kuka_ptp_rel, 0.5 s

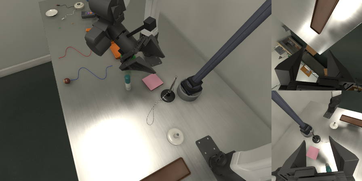R joints 31 -5 110 86 41 75, 159 -57 216, -49 59 -64, 76 65 2, 75. L joints -28 -13 126 46 56 -2, 320 334 103, 52 -35 -78, -19 84 -50, 75. Camera 335 197 563, -18 -46 -87, -93 37 -1

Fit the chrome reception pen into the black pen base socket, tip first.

END
